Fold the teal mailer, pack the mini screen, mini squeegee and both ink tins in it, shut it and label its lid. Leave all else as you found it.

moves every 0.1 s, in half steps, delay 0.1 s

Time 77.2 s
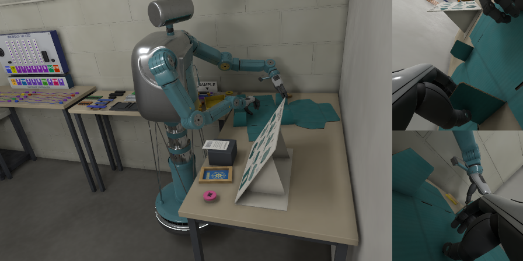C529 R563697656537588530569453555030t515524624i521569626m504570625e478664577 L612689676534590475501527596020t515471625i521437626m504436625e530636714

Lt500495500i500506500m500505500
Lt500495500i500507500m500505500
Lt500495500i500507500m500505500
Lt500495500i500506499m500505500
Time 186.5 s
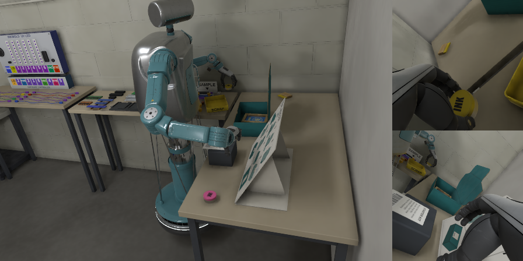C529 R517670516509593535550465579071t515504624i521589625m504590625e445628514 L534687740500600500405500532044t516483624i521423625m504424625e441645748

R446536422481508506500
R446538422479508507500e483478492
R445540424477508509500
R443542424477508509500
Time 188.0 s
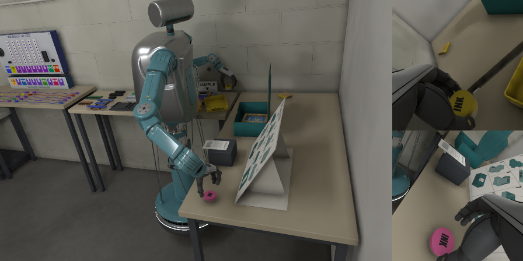C529 R491689479500600500562500578071t515504624i521589625m504590625e439622512 L534687740500600500405500532044t516483624i521423625m504424625e441645748

L498498502
hold
hold
L512476464502512502500
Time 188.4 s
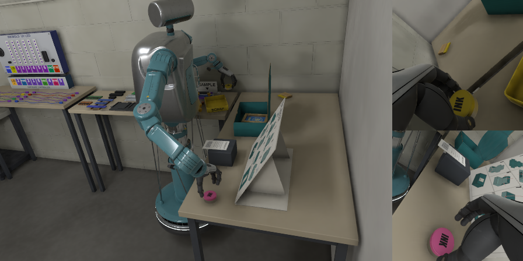C529 R491689479500600500562500578071t515504624i521589625m504590625e439622512 L534687740500600500405500532044t516483624i521423625m504424625e441645748

L526452426504524504500
L532442410504530504500
L531444408504530504500e582498531
L531448408504530504500
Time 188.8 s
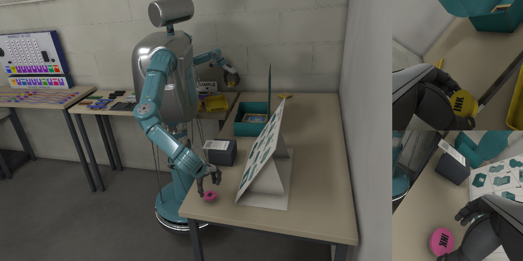C529 R491689479500600500562500578071t515504624i521589625m504590625e439622512 L539677725498600503412497548044t516483624i521423625m504424625e450644753

L529450406502530504500
L529454404500530504500
L529456404500528504500e615494498
L527462402500528502500e614502476
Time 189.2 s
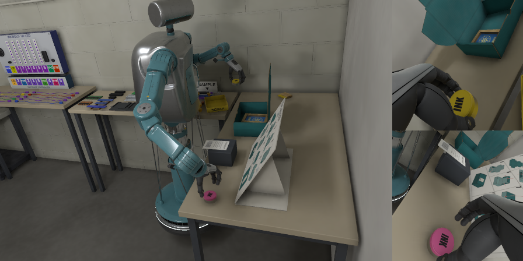C529 R491689479500600500562500578071t515504624i521589625m504590625e440622512 L545667705496600507425493566044t516483624i521423625m504424625e472642758

L524466400500526502500e610510457
L524472396500526502500e606518439
L524478394498524502500
L523486392498522500500
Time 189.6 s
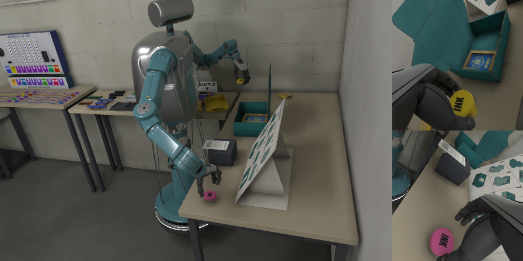C529 R491689479500600500562500578071t515504624i521589625m504590625e440622512 L551660684496600509439491579044t516483624i521423625m504424625e496644749

L522494393498522500500
L517500391496520500500
L516506393496518500500
L514514394496516498500
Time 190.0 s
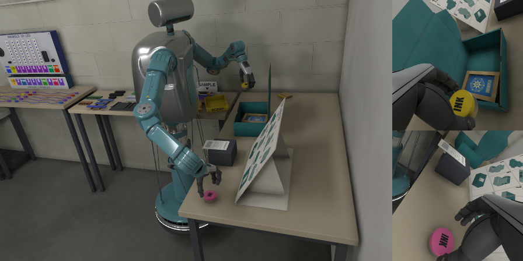C529 R491689479500600500562500578071t515504624i521589625m504590625e440622512 L555660661496600508452491587044t516483624i521423625m504424625e513646732

L514520394494516499500
L512524396494514499500
L512526398494512499500
L512530398494512497500
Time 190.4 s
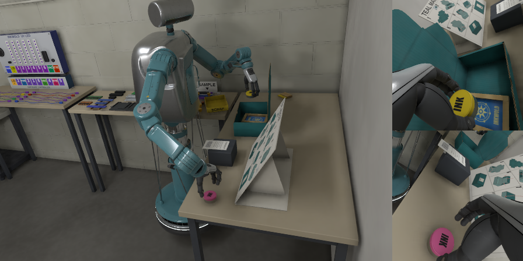C529 R491689479500600500562500578071t515504624i521589625m504590625e440622512 L558664638497600506462493592044t516483624i521423625m504424625e520648715

L510534398494512497500
L510538400494510497500e515490438
L511544406494510497500e511488442
L508564431
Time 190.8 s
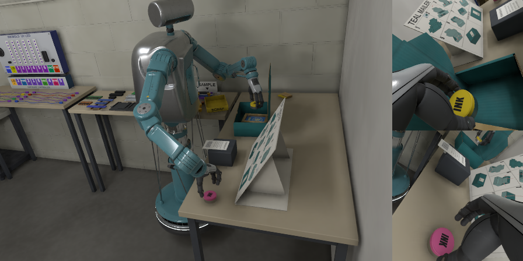C529 R491689479500600500562500578071t515504624i521589625m504590625e439622512 L560672616499600503470497595044t516483624i521423625m504424625e523647699

L505586457496504498500
L502602482
L502604498
L500578502
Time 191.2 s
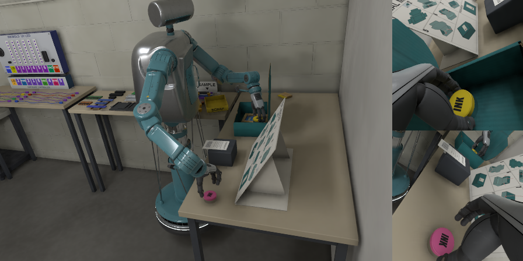C529 R491689479500600500562500578071t515504624i521589625m504590625e440622512 L561690608499600501473499596044t516483624i521423625m504424625e520649692

L500544502
L500518502
hold
hold
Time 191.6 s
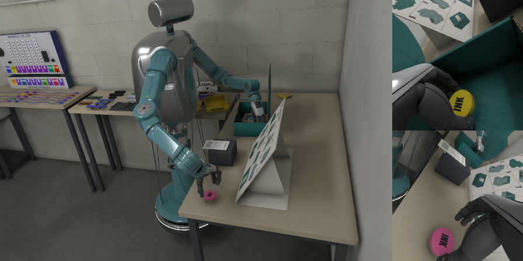C529 R491689479500600500562500578071t515504624i521589625m504590625e440622512 L561699608500600500473499596044t516483624i521423625m504424625e517651691

R500518500t500504500i500497500m500497500 Lt500488499i500508499m500505500
R500538500t500506500i500495500m500495500 Lt500496500i500503500m500502500
R500546500500502502500t500506500i500495500 Lt500501500i500499500m500499500
R500542498t500505500i500495500m500495500 L500494500t500501500
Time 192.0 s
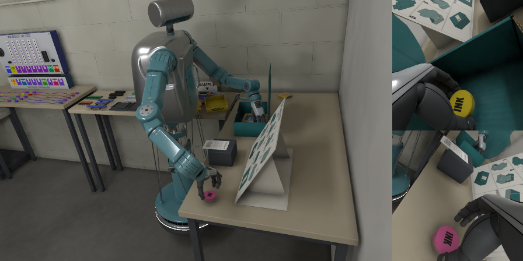C529 R491694479500600500563500578063t515508624i521586625m504586625e441624513 L561699608500600500473500596046t515484624i521423626m504424626e517651691

R500526500498500500500t500505500i500495500m500495500 L498456500t500501500i500498500m500498500
Rt500504500i500495500m500495500 L500412500500500498500t500502500i500498500m500497500
Rt500504500i500495500m500495500 L498392504500498498500t500505500i500494500m500494500
Rt500504500i500495500m500495500 L498398514500494500500t500510500i500490500m500489500
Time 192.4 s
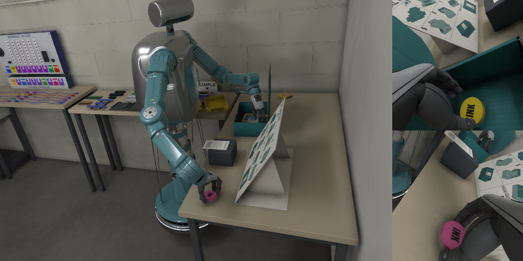C529 R491699479500600499563501578052t515513624i521580625m504581625e444627514 L561686608501600500473500596051t515487624i521421626m504421626e519650692

Rt500504500i500495500m500495500 L497432543500482500500t500511500i500488500m500488500
Rt500499500i500501500m500495500 L496470571500470500500
Rt500502500i500499500m500499500 L500494587500464500500
Rt500509499i500495499m500498499 L506500586498462500500
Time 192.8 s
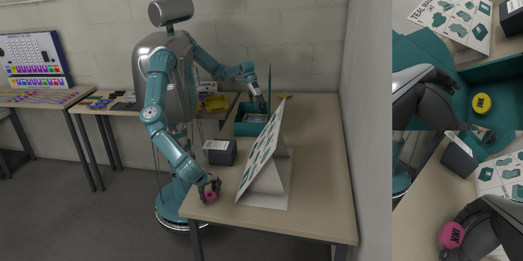C529 R491699479500600499563501578049t515513624i521578626m504576626e444627514 L560674619501600500458501591074t515498624i521408626m504409626e520649700

Rt501516498i500490499m500497499 L510502583500462500500
R500498500t501517497i500490498m500495498 L512504583500462502500
R500488500t501517497i499489498m501494498 L512502583500462502500
R500474500i499488498 L514502583500462500500
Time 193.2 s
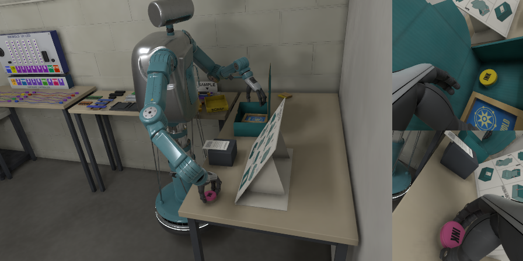C529 R491699479500600499563501578046t515516624i522577625m504576625e444627514 L562675637501600499434501575076t515498624i521408626m504408626e514653713

R500446500 L514502581500462500500
R500428500m500494499e464456486 L514502581500464500500
R502448502 L514502583502464500500
L514504583502462500500
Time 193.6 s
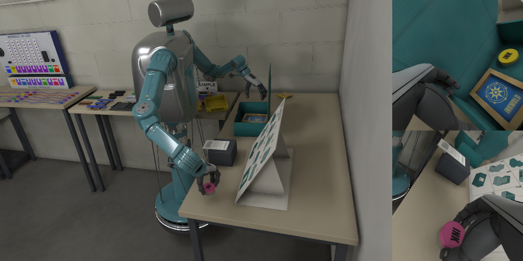C529 R490687479500600499563501578045t515516624i521576625m504576625e439621512 L565675655501600499416502554076t515498624i521408626m504408626e507654723

R500498500 L516506581500462502500
L516508581500462502500
L522510580502462500500
L533514577502464500500
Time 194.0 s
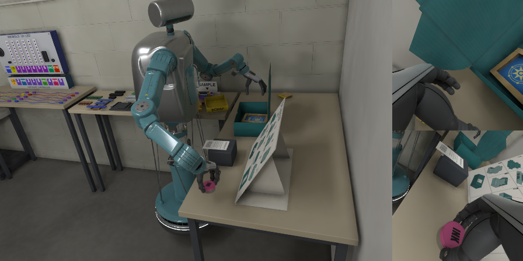C529 R491686479500600499563501578045t515515624i521576625m504576625e438620511 L569676672500600499404501528076t515498624i521408626m504408626e501654731

L556520568500464500500
L576526560500464500500
L589526554500466500500
L593526551502468500500
